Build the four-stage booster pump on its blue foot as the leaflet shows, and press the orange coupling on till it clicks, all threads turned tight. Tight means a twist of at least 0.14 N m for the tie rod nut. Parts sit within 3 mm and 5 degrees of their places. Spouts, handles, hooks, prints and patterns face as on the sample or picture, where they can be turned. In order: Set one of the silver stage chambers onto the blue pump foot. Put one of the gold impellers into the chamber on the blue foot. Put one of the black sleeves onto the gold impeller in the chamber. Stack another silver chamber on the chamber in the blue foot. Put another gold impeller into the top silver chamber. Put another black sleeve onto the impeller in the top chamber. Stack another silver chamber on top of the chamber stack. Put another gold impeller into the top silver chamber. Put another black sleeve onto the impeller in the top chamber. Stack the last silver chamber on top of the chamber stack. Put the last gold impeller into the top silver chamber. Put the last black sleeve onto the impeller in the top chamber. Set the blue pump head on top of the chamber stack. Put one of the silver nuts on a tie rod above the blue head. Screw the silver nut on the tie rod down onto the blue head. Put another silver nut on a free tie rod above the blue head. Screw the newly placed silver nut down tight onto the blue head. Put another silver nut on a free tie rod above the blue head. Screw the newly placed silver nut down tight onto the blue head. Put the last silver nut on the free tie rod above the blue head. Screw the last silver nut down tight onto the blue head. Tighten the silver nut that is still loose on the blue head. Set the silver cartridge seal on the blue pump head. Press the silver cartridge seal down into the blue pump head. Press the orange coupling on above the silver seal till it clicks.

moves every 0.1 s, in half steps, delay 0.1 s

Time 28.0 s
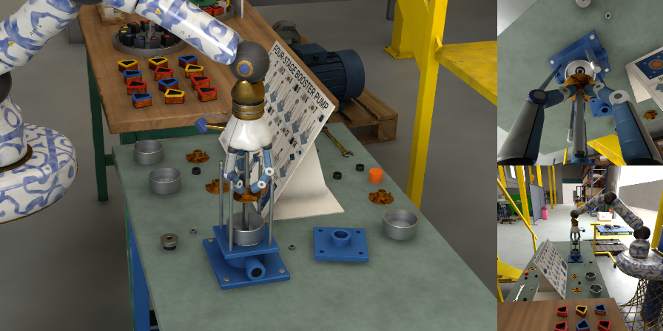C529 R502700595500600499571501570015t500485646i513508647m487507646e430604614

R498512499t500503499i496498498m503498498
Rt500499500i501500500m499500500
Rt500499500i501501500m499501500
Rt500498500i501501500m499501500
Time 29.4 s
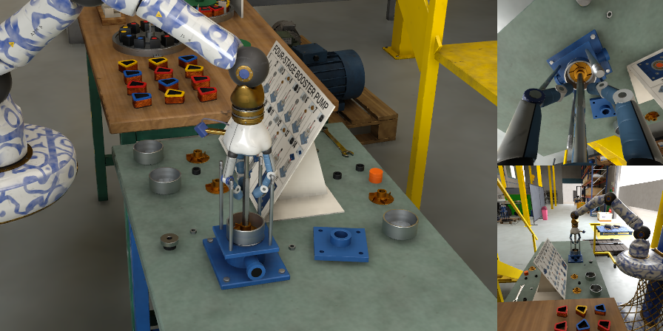C529 R502700595500600499571501570026t500479647i518510647m482510647e430605614

R502418501
R499404502
R496404511t500497500i502501500m498501500
R486442544500494500500
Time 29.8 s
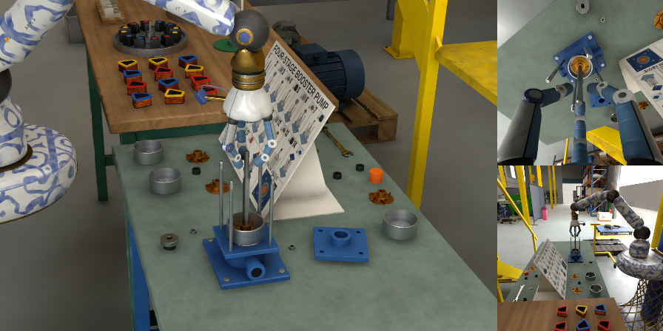C529 R502681596501600499571501570026t500479647i518510647m482510647e426600616

R477488577502490501500t500498500i502501500m498501500
R473522592501490503500
R472538594499490502500
R470544594500490500500
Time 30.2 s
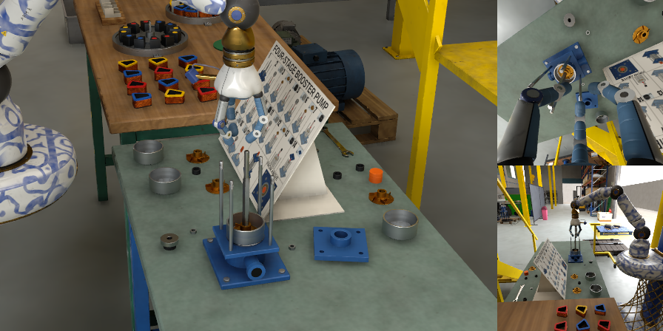C529 R497680612500600499566501575030t500476647i520512647m480511647e420594622

R469544593502490501500
R470544594502488501500
R472544594500488500500
R470544594500490500500
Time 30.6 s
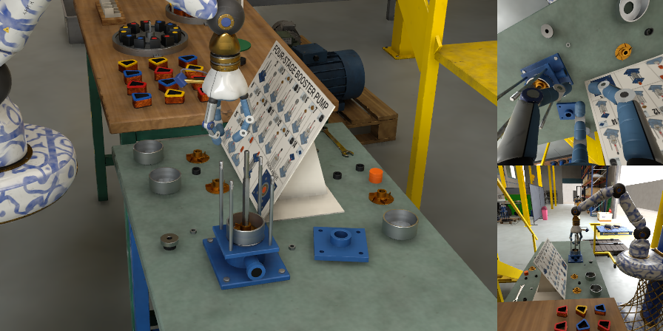C529 R490690633500600499559500580031t500476647i520512647m480512647e417592629

R470544594502490501500
R470544594502490501500
R471544592502490501500
R471544592500488500500
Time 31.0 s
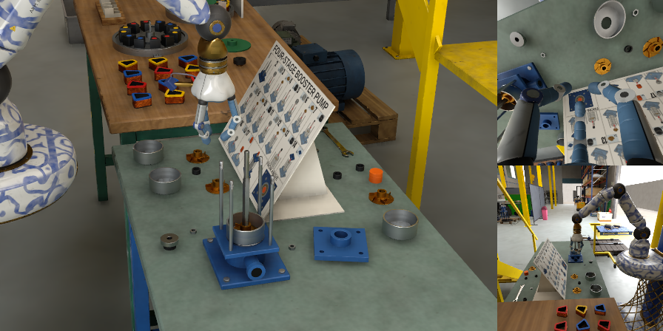C529 R484700654500600499553501585031t500476647i520512647m480512647e418592636

R471542592500488500500
R470544594502490501500
R472546590502490501500
R475554582500490500500
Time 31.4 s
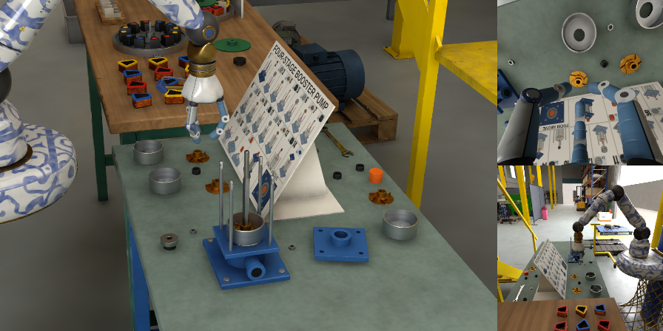C529 R477710674500600499546501589031t500476647i520512647m480512647e421595645

R479564571501492498500
R486568544
R493566521502498501500
R497550508
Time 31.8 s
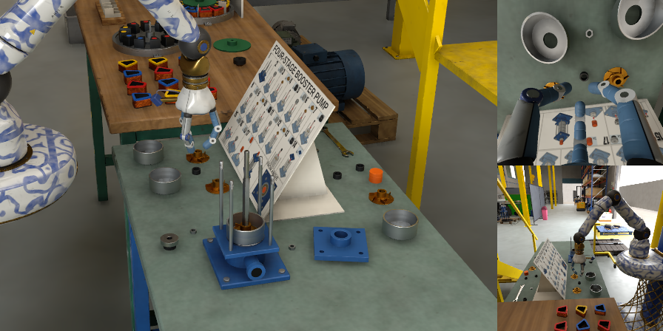C529 R474724687500600499542501591031t500476647i520512647m480512647e426602655

R499532502
R498514499
hold
hold
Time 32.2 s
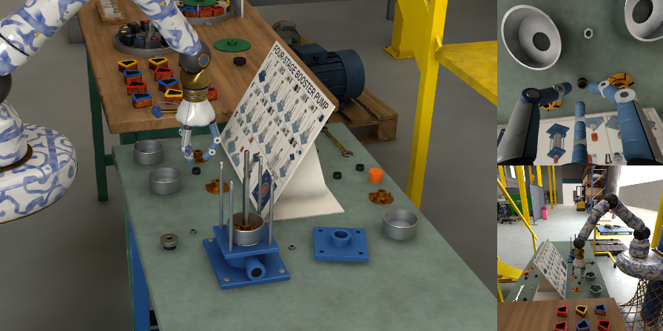C529 R473730688500600500541500591031t500476647i520512647m480512647e430607657

hold
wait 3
R501510503
R501522504
R501532504
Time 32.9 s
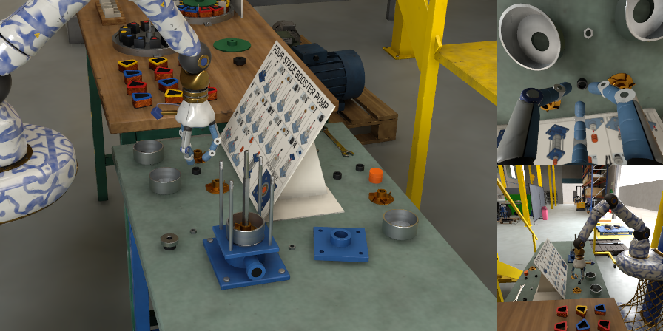C529 R473732688500600500541500591031t500476647i520512647m480512647e430607657

R501536504
R501532503
R502522501
hold
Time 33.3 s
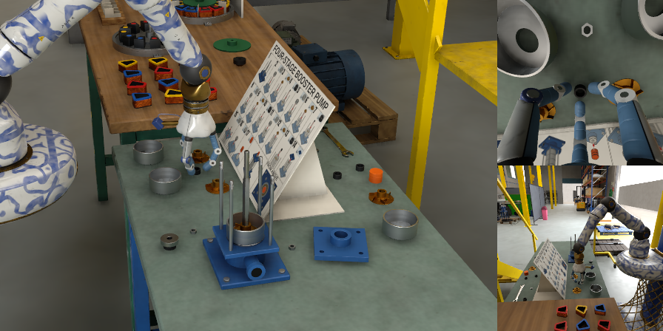C529 R474739689500600500541500591031t500476647i520512647m480512647e433612659

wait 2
R500500500
Rt500503500i497498500m503499500
Rt500505500i495497500m504498500
Rt500505500m504497500
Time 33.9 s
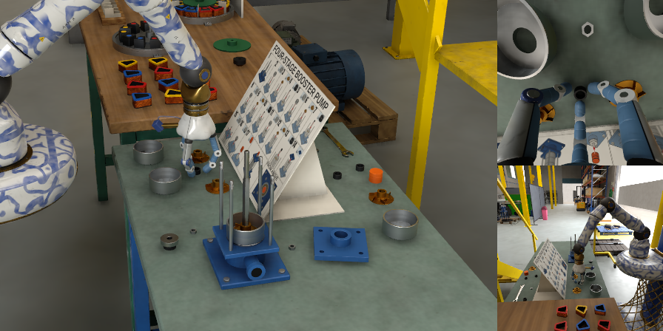C529 R474740689500600500541500591028t500478647i519511647m481511647e433613660

Rt500505500i495497500m504497500
Rt500505500i495497500m505497500
Rt500505500i495497500m505498500
Rt500501499i497498498m503499498
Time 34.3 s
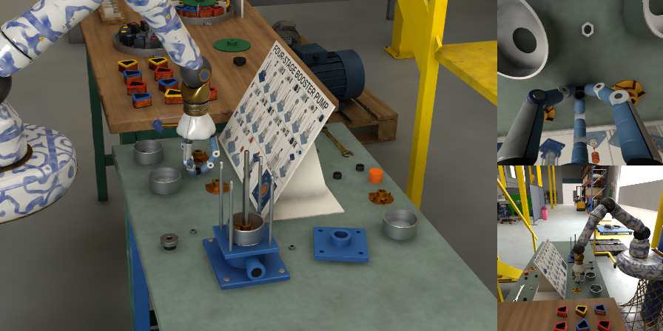C529 R474740689500600500541500591018t500483647i514508648m485509647e433613660

Rt500504497i493496495m507496496
Rt500508496i489494493m510494494
Rt500509496i488494494m511494494
R500496500
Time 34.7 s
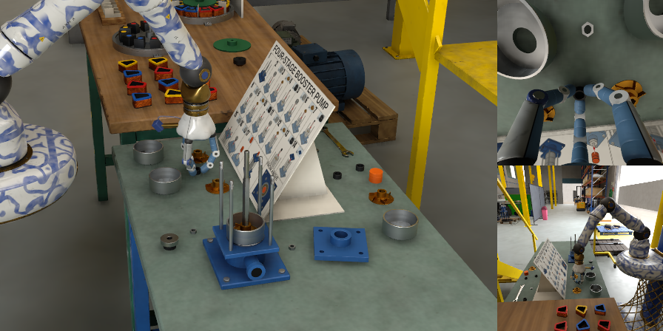C529 R474740689500600500541500591016t500484646i513507646m486508646e433613660

R500486500
R499470497i489494494
R503450486500504500500
R508436473500512500500
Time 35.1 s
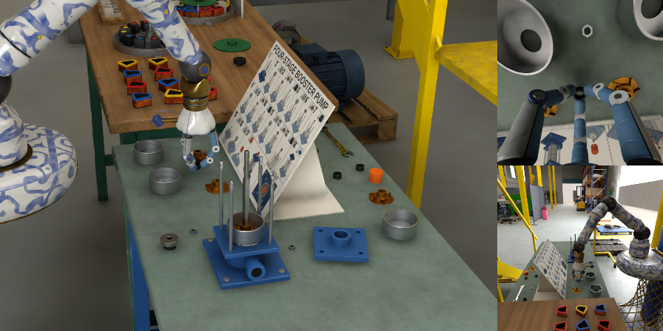C529 R474735689500600500542500591016t500484646i513508646m486508646e432611659

R514430454500520500500
R519432437500528500500
R522434427499532502500
R523434425499532502500
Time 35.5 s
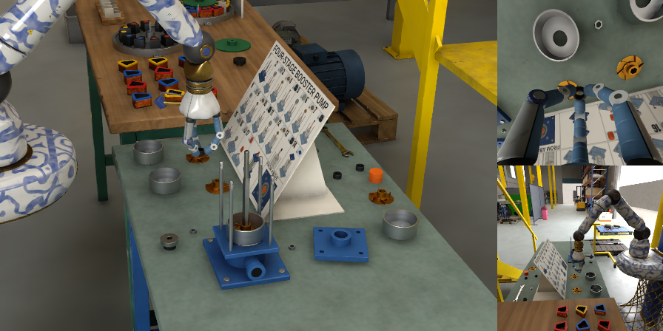C529 R477720677500600500557499582015t500484646i513508646m486508646e426601651

R522434427498532499500
R522434427498532499500
R522434427499532502500
R522432427499532502500
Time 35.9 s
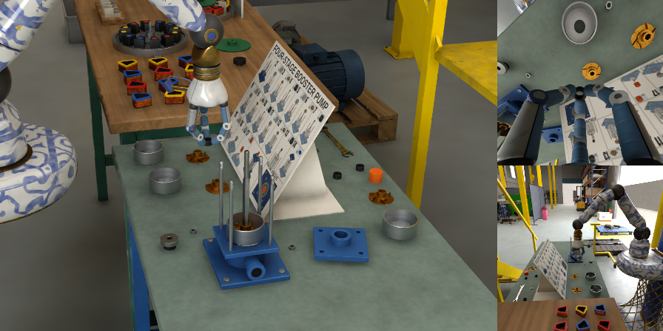C529 R482705661501600500575500566015t500484646i513508646m486508646e420594643

R522432427500532500500
R524434428498530499500
R523436425497530501500
R523434425499532502500
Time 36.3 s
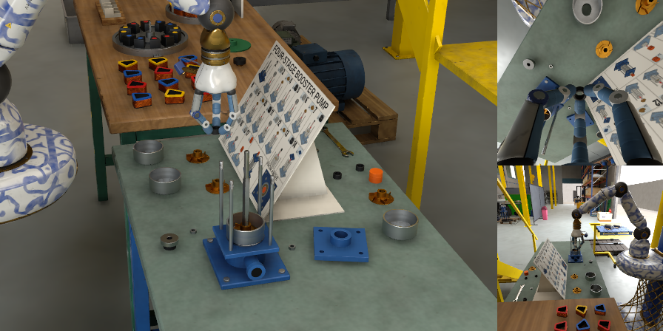C529 R487690645500600500589500546015t500484646i513508646m486508646e415590637

R523436425500534500500
R523440423498534499500
R525450420498534499500
R525462420500534500500i490493494m510493494
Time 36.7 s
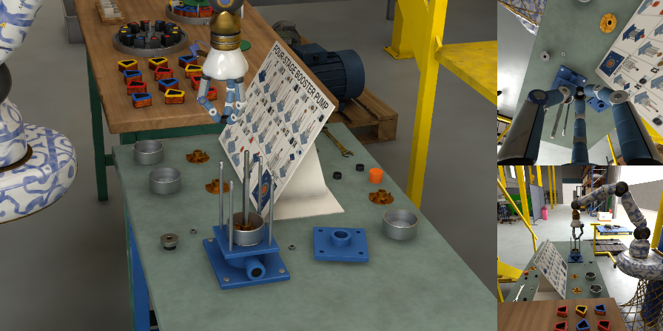C529 R492676628500600499598500522015t500484646i513508646m486508646e414589633

R525474420500534500500
R525484418498536499500
R525492420498534499500
R523498423500532500500
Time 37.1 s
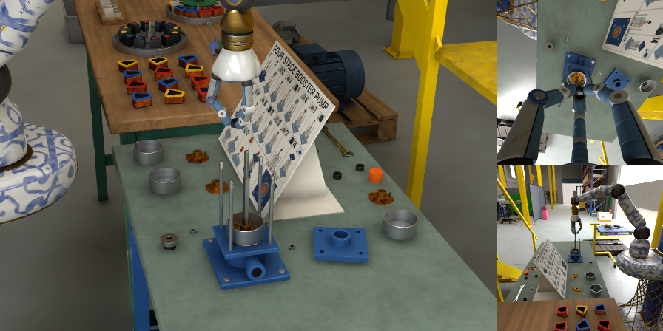C529 R497671609500600499600500495015t500484646i513507646m486507646e418592628

R520502433500528500500
R516506449498522499500
R509514469498514499500
R503518486
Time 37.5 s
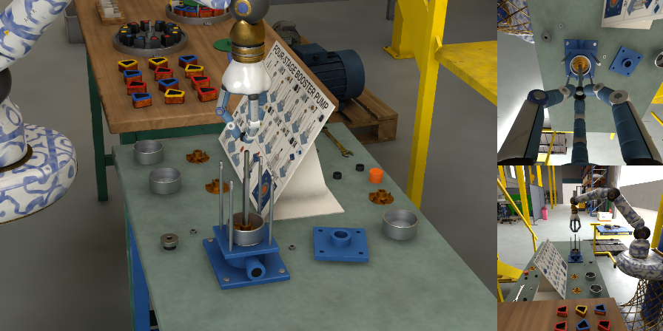C529 R501672596500600499597500476015t500484646i513507646m486507646e425598622

R501512496500502500500
hold
hold
hold
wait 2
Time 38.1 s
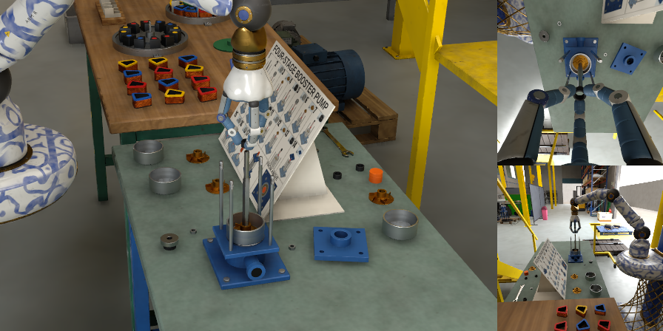C529 R502674595500600499597500474015t500484646i513507646m486507646e426599622

hold
R500508500
R503516499i490494495m510495495
R503520499
R500524500
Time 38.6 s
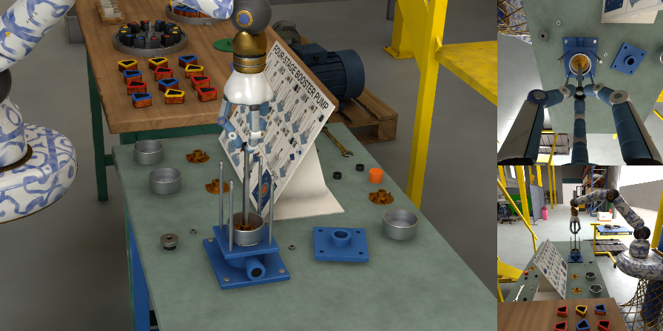C529 R502676595500600499597500474015t500484646i513507646m486508646e426599622

R499538502
R500552500
R500566500
R500574500
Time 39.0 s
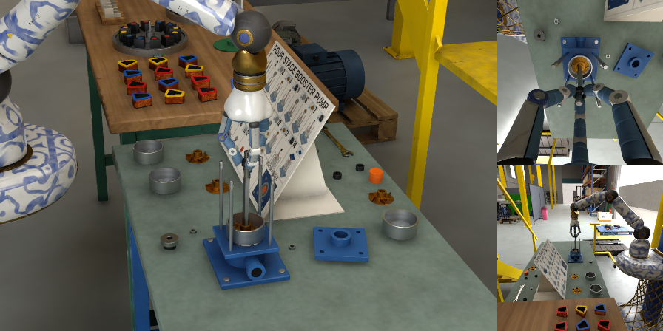C529 R502686595500600499597500474015t500484646i513507646m486508646e428601621

R500566500
R499552497
R499538497
R500526500t500507497i492496496m507495497
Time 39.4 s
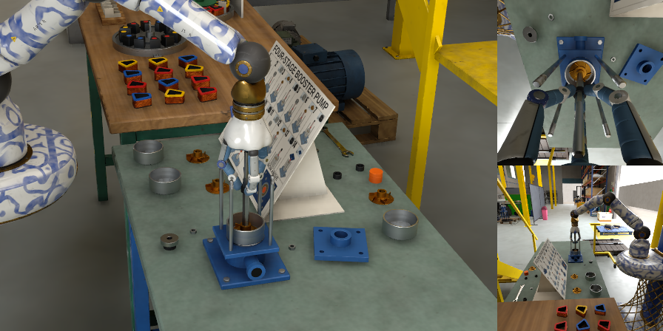C529 R502700595499600499597500474015t500484646i513507646m486508646e432605621

R500514500t500502499i497499499m502498499
Rt500499500i501500500m499500500
Rt500499500i501500500m499501500
Rt500498500i502501500m499501500
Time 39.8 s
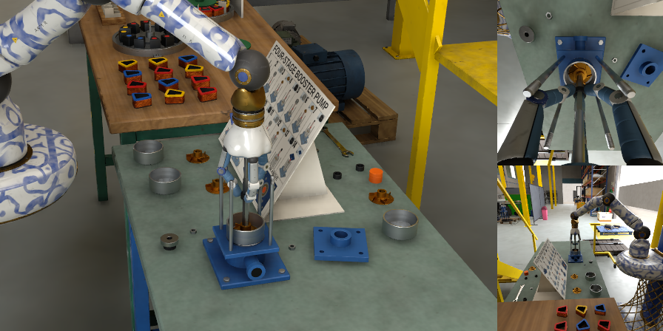C529 R502702595500600499597500474018t500483647i515508647m485508647e433606620

Rt500498500i502501500m498501500
Rt500496500i503502500m497502500
Ri504503500
hold
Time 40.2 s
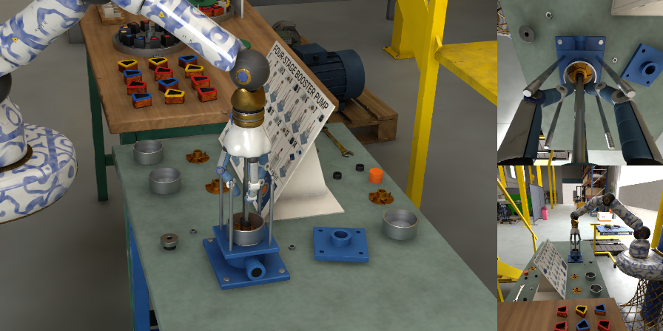C529 R502702595500600499597500474024t500479647i517509647m482510646e432606620

Rm499501500
Rm499501500
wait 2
R500484500
R500466500
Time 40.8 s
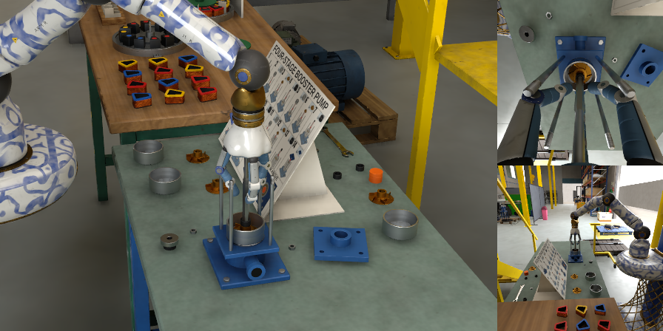C529 R502702595500600499597500474029t500478647i520511647m481511647e432606620

R500442500
R500422500
R500406500
R498400506502502501500t500503500i497498500m502499500
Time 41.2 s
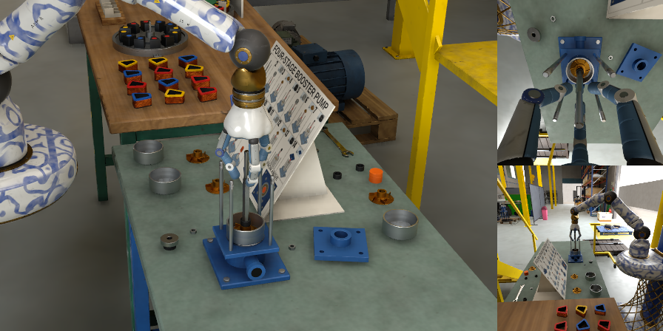C529 R502690595500600499597500474029t500478647i520511647m481511647e429602621

R484420532504504506500t500502499i497498499m503499499
R469448561506506513500t500505498i492496497m507496497
R458478581507508515500t500501500i499500500m501500500
R454504587509510516500t500502500i497498499m502498499
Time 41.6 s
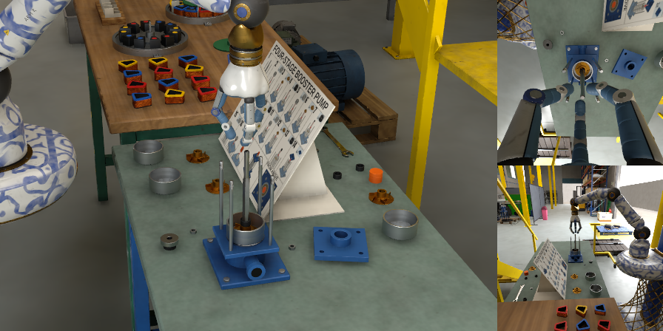C529 R498673602496600502596504471022t500481646i516509646m484510646e424597624

R454526587508510518500t500499501i501501501m499501501
R457542582508510518500t500501500i499499500m501499500
R461556577507508515500t500504498i495497497m505497498
R463564572508508513500t500500501i500500501m499500500
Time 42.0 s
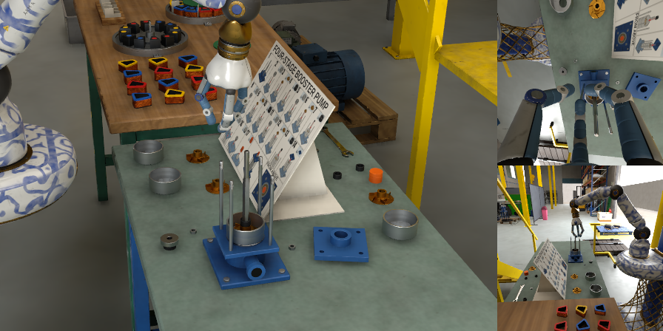C529 R488678621484598508592518465020t500482646i515509646m485509646e421594630

R463566572508508513500t500502499i497498499m502499499
R462566569505508515500t500505499i494497498m505497498
R462566569505508515500t500499501i503502501m498501502
R464566570506506513500
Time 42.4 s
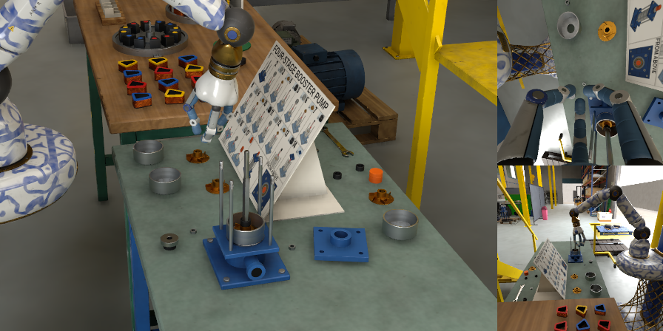C529 R480692637475596514587529460012t500485645i511506645m487507644e423596634

R464568570506506513500
R462566569505508515500
R463564567505508515500
R466564564506506513500
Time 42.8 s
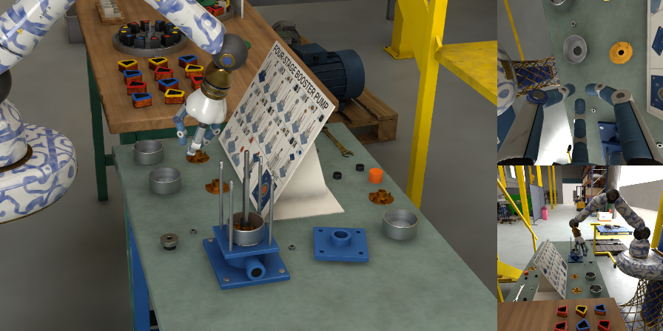C529 R471707653465592519581539457020t500482647i515509646m485509647e428600639

R474564548505504508500
R486560527502504505500
R494544511
R499528504
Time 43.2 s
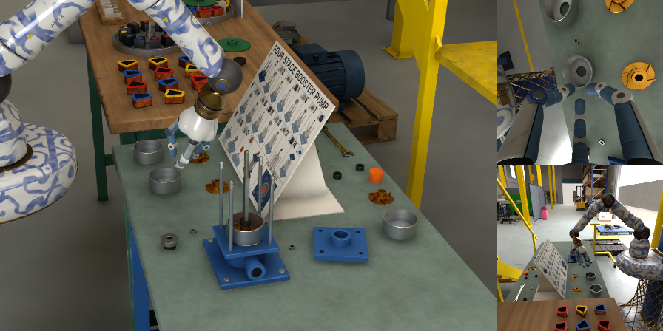C529 R465721664459588523576547456020t500482647i516509646m484509647e434608643

R500514500
hold
hold
hold
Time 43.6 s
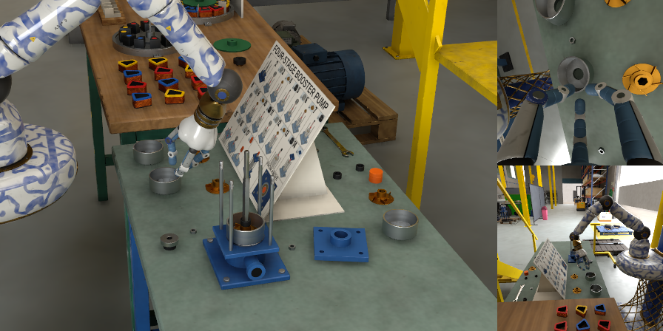C529 R465725664459588523576547455020t500482647i516509646m484509647e436610643

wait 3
R499514502
R501530504
R501540504
R499542502
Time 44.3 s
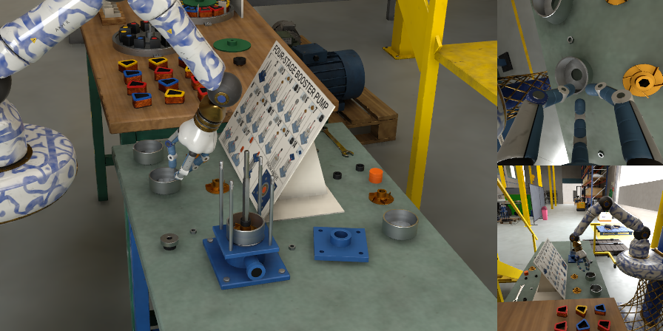C529 R465729665459588523576547455020t500482647i516509646m484509647e438612644

R500536500
R500526500
R500514500
hold
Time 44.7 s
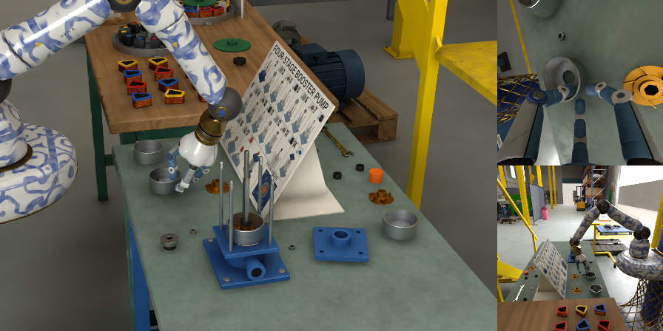C529 R465736665459588523576547456020t500482647i516509646m484509647e441617644

hold
hold
Rt500506500i496498500m505498500
hold
Rt500506500i496497500m505497500
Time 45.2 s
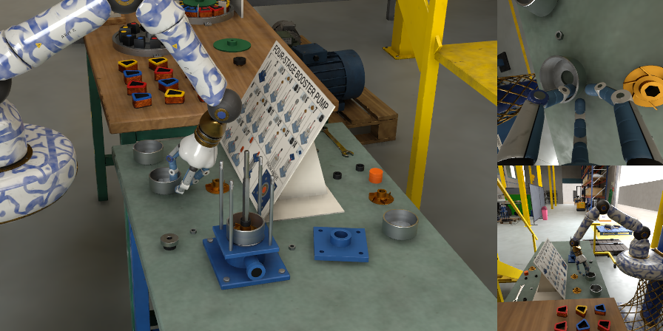C529 R465737665459588523576547456016t500485647i514508647m486508647e441617644

Rt500501500i496497500m505497500
Rt500500499i496497500m505497500
Ri496498500m505497500
Ri495497500m500500499
